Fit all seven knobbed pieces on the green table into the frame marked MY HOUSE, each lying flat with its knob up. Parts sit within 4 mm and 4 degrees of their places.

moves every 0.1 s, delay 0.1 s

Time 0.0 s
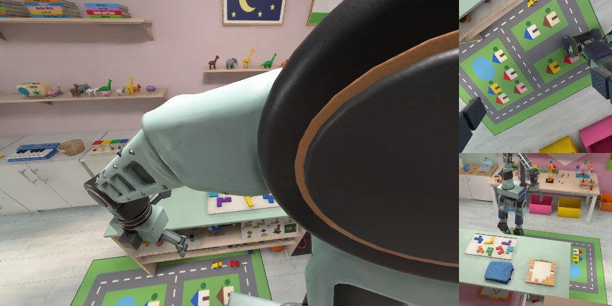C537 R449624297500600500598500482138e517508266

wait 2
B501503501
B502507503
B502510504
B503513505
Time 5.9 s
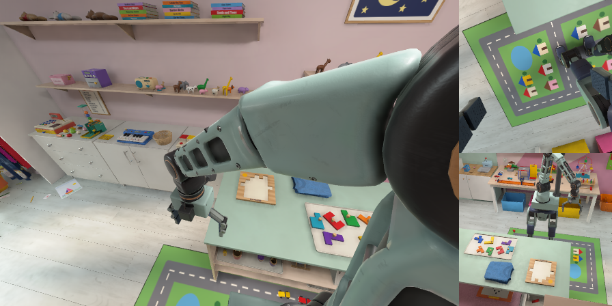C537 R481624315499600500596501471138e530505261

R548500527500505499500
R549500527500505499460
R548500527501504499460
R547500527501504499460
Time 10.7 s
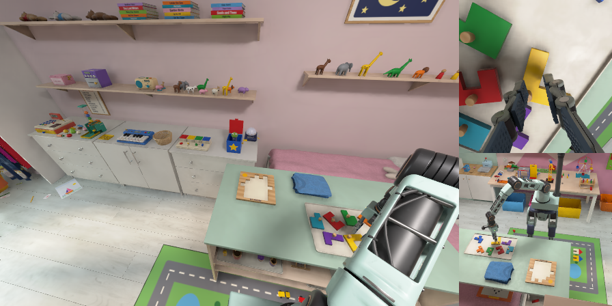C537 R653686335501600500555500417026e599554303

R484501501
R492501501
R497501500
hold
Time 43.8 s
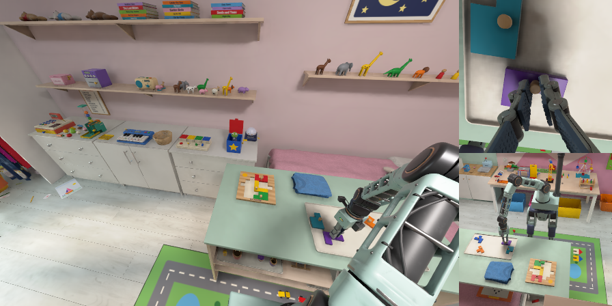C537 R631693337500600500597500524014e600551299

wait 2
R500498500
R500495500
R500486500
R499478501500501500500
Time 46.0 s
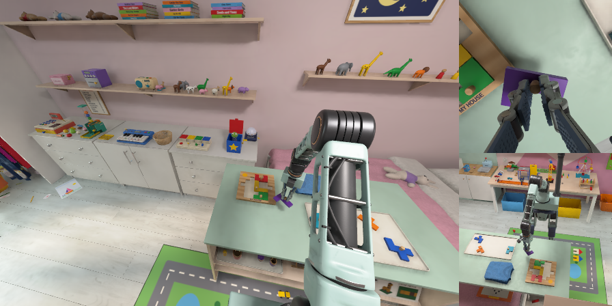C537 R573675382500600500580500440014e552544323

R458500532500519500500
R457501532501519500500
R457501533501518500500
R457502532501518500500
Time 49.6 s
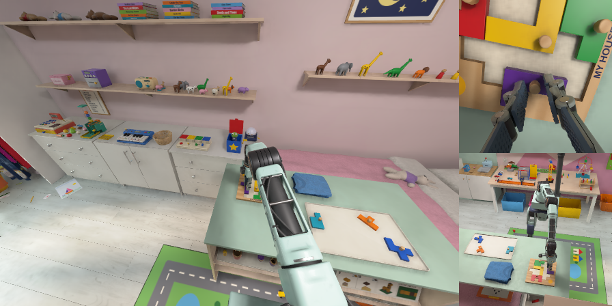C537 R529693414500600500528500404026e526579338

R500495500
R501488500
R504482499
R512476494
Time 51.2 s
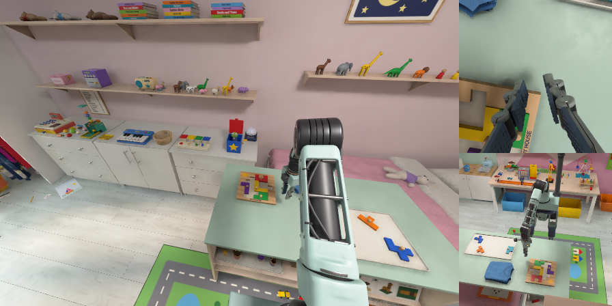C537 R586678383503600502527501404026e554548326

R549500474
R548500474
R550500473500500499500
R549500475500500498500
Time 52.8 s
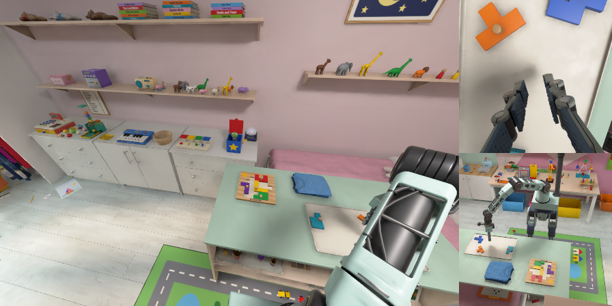C537 R672678337511599503525500403026e601557302

R550506474501500498500
R547510476
R544513477500501498500
R536514481
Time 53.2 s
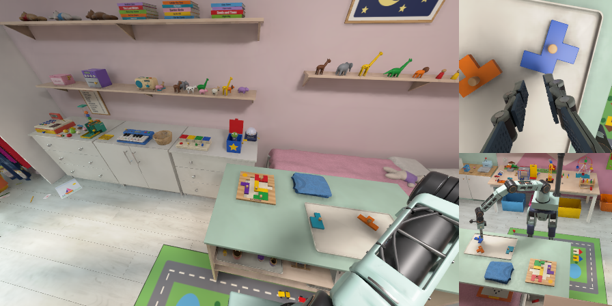C537 R692682326512599503524500403026e613570295

R527512486
R515507492
R506503497
hold
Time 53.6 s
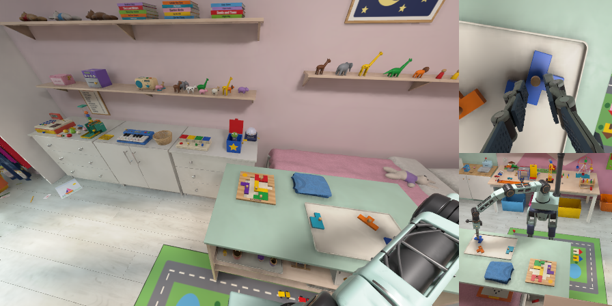C537 R700686322513599503524500403026e617579291

R500501500500500499500
R500500500
hold
hold
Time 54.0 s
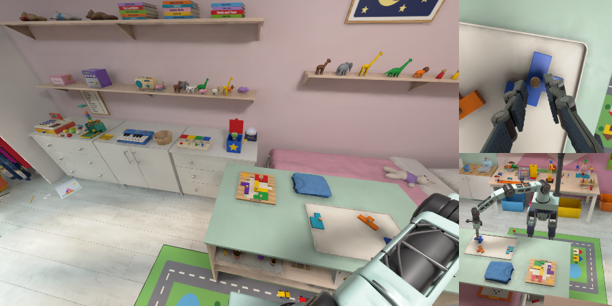C537 R700686322514599503524500403026e616579292

R500502500
R500503500
R500507500
R500511500
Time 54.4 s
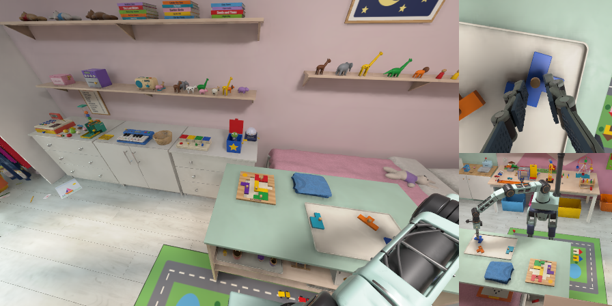C537 R700687322514599503524500403026e617580292

R500513500
R501512500
R500508500
R500504500
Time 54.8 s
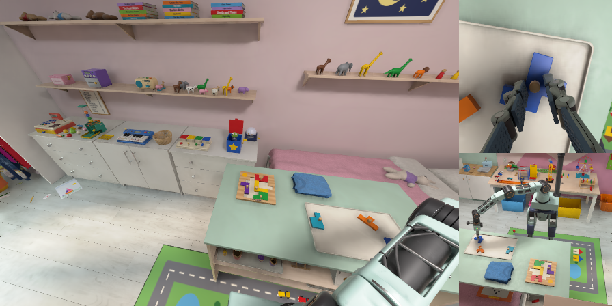C537 R700692322513599503524500403026e617584292

hold
R500501500
R500500500500500500485
R500500500
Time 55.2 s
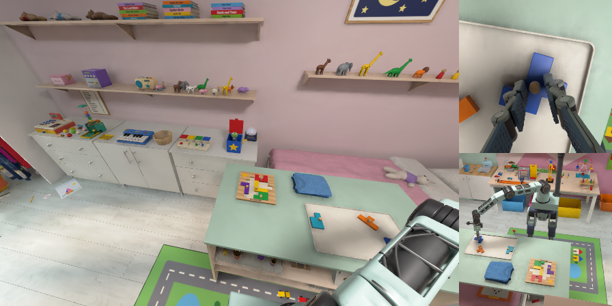C537 R700692322514599503524500403026e617584292

hold
hold
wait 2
R500498500500500500496
R500493500
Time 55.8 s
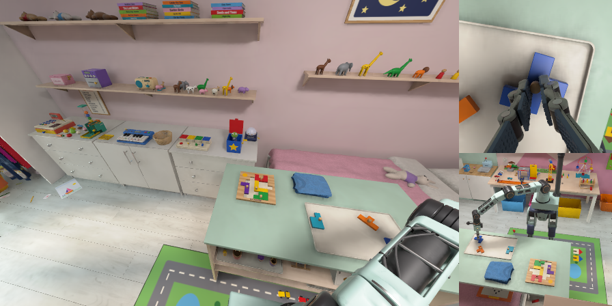C537 R700692322514599503524500403014e617584292

R500483500
R498472501500499500500
R492465504500497500500
R483462509500495500500
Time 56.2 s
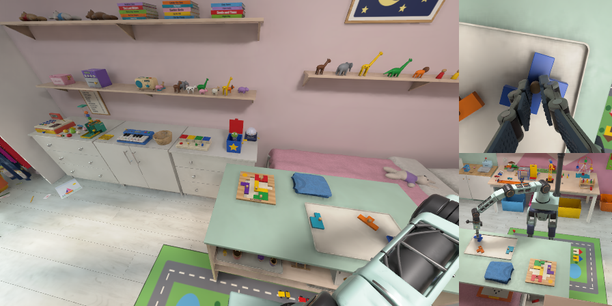C537 R700684322514599503525500403014e615574292

R471470515500492501500
R461480520500489501500
R453489523499486501500
R450495524499485500500
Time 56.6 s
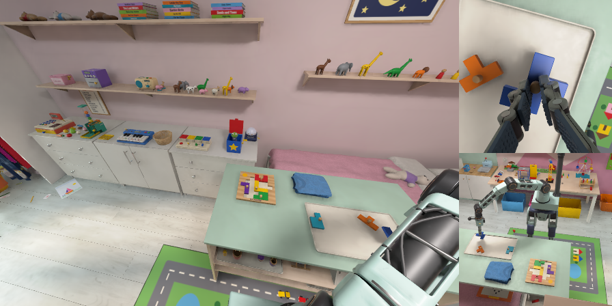C537 R688673328513599506536500407014e609560294

R450500525500485500500
R450500525500485501500
R451500524500486501500
R450500525500486501500
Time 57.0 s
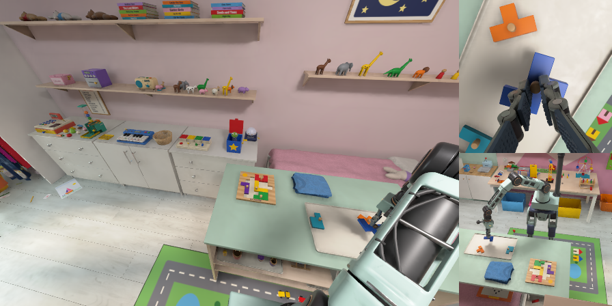C537 R664671340512599508558500419014e596546299

R449500525500485501500
R450499525500485501500
R451500525500486500500
R450500525499485500500
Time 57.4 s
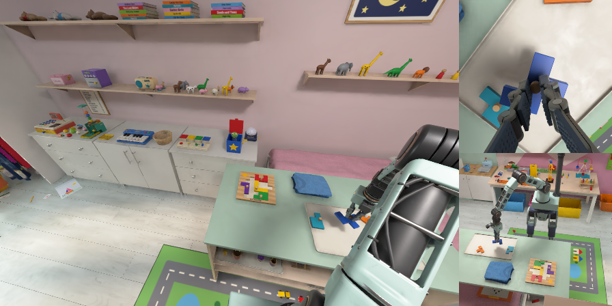C537 R642671351510599511575500434014e587540302

R449500525499485501500
R449500525500485501500
R450500525500485501500
R451500525500486500500
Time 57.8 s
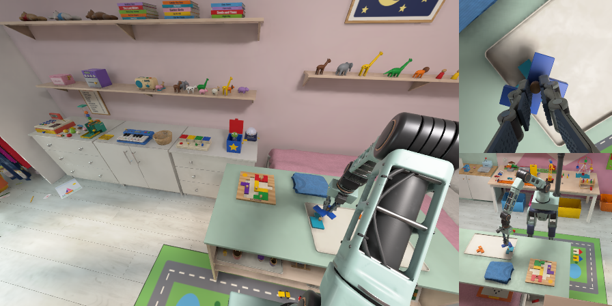C537 R620672362507599512588500452014e578537307

R450500525500486500500
R450499525500485500500
R449499525500485501500
R450500525500485501500
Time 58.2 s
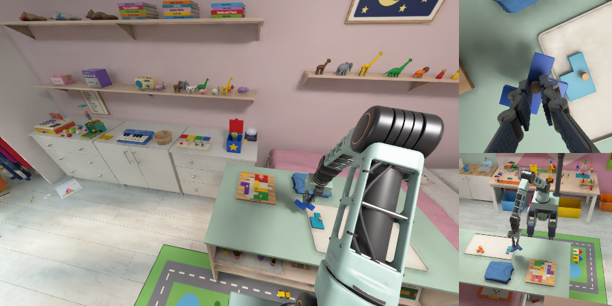C537 R598671374504599513596499473014e569537312

R450501525501485501500
R450500525501485500500
R450500525500486500500
R450500525500486500500
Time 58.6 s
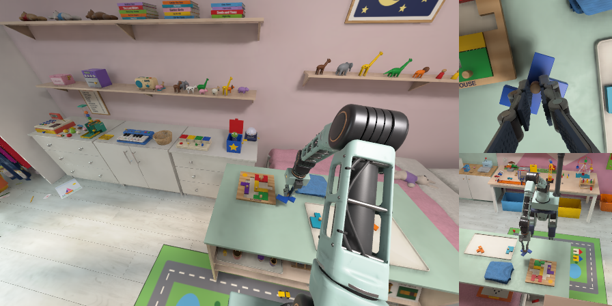C537 R576671385501599514600500495014e561539317

R449500525500485500500
R449501525501485500500
R451506524501485500500
R452512524501486501500
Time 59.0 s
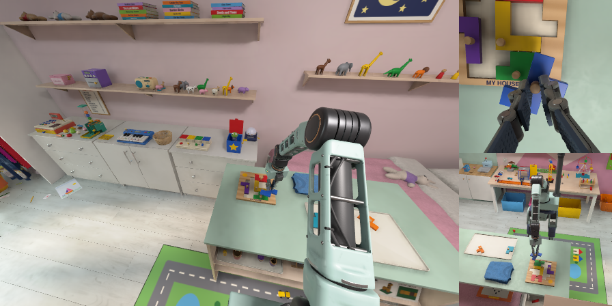C537 R554672396498599514598499518014e552544323

R459520521500488501500
R466526517500490500500
R479527511501494500500
R489523505501497500500
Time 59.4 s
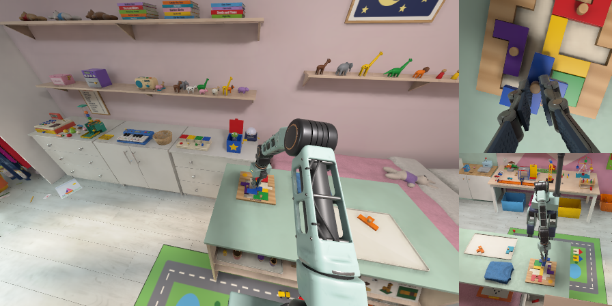C537 R537681404496599513594500534014e546555330

R497514502
R500507500
hold
hold
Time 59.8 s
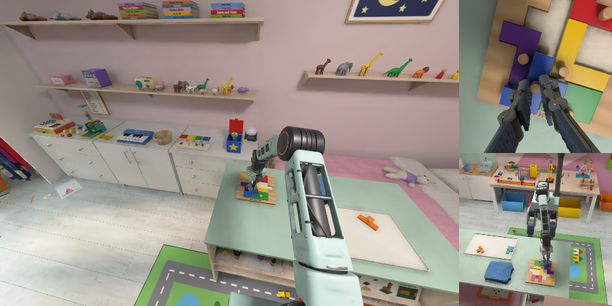C537 R536687405495599513593500536014e545558332

hold
R500500500
hold
R501502500
R501503500
R501504500
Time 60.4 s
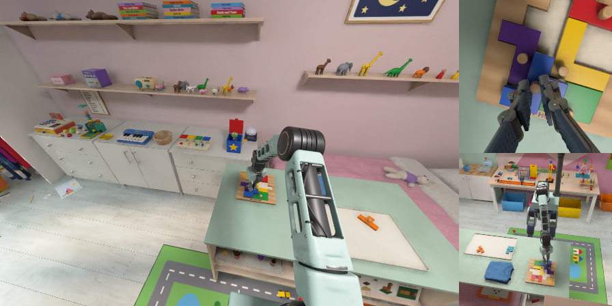C537 R536688405496599513593500536014e545558332

R501505500
R500505500
R500505500
R500505500
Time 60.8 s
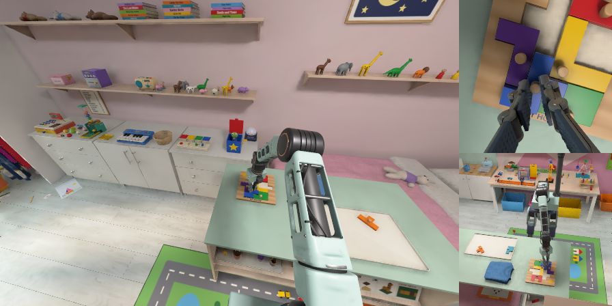C537 R536690405495599513593500536014e545560333

R500505500
R500504500
R500503500
R500502500
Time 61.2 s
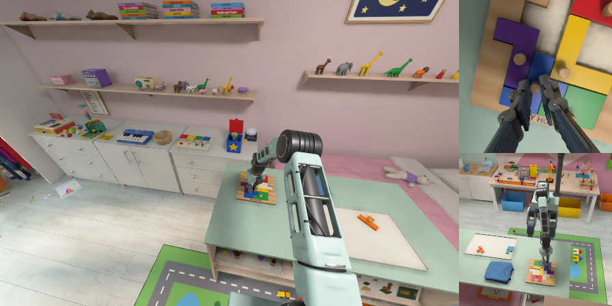C537 R536692405496599513593500536014e545561333

hold
hold
R500500500500500500512
hold
hold
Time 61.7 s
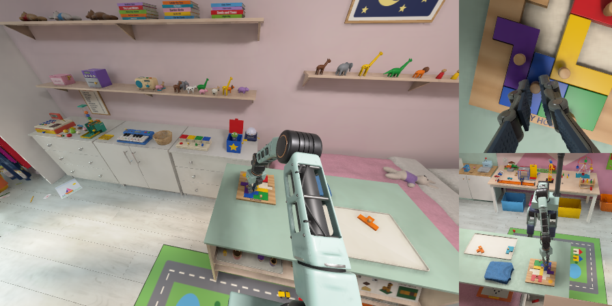C537 R536692405495599513593499536017e545561333

hold
hold
R500499500
R500495499
R501490499
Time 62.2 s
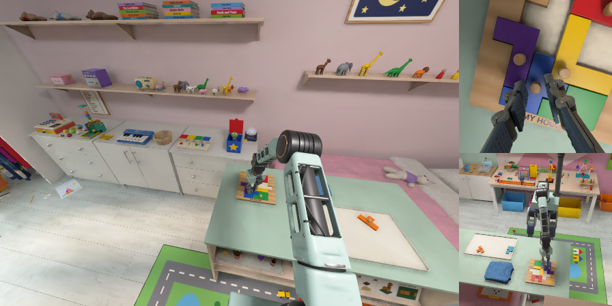C537 R536692405496599513593499536026e545561333

R505485497
R512482494499501500500
R522482489
R532485483498502500500
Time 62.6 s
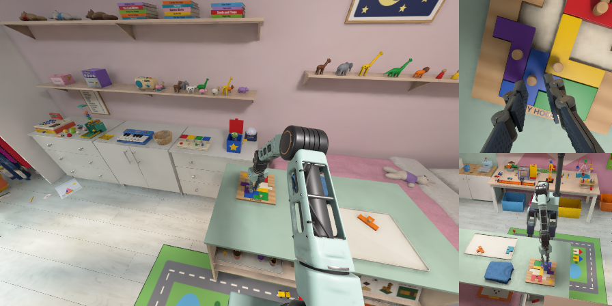C537 R540685403496599513594500535026e549554330

R540489479498502499500
R544494477498502499500
R545498476498502499500
R546500476497502500500
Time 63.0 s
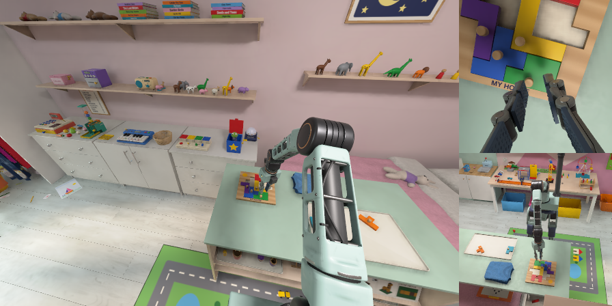C537 R557681393497599511595499532026e559548324

R546500475497503499500
R546501475497503499500
R546500475498502499500
R546500475498502499500
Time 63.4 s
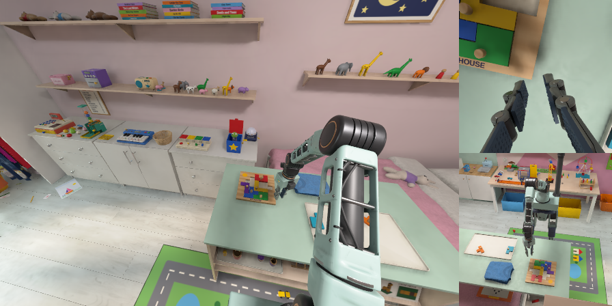C537 R577681382498600507596500528026e570546319

R545500476498502499500
R545501476497502500500
R546502476497503500500
R546504476498503499500
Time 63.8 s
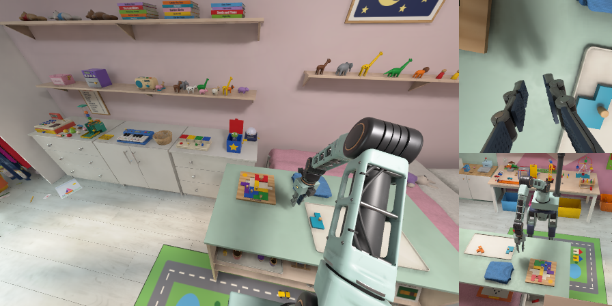C537 R597681372499600504597500525026e580546313

R544506477498502499500
R541508478498502499500
R536509481498502499500
R527507486e517508492
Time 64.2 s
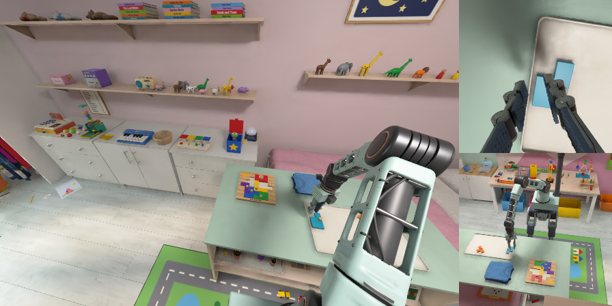C537 R616684361500600501598500522026e589549309

R517505491499501500500
R509503496
hold
R500501500
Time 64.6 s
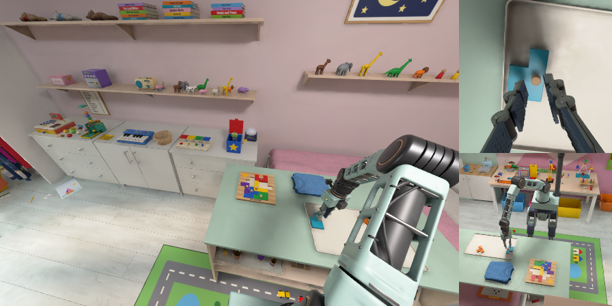C537 R623686358499600500598501521026e593551307

hold
hold
hold
R500501500
R500503500
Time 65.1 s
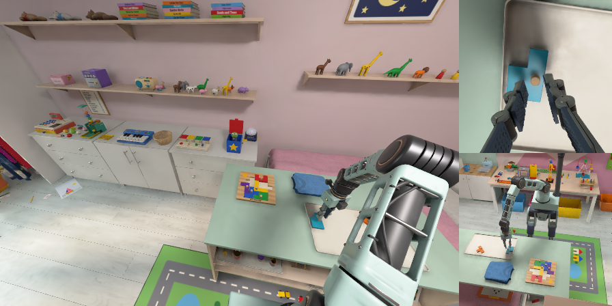C537 R623687358500600500598500521026e593552307

R500507500
R500511501
R500513501
R500512500
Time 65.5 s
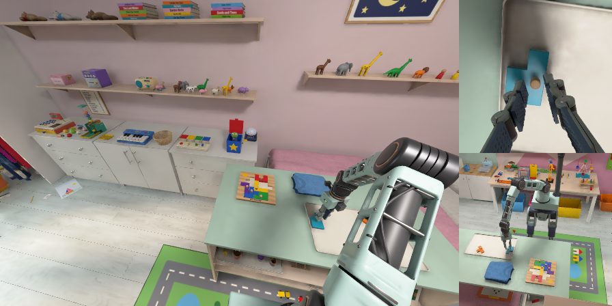C537 R623690358500600500598500521026e593554308

R500509500
R500505500
hold
hold
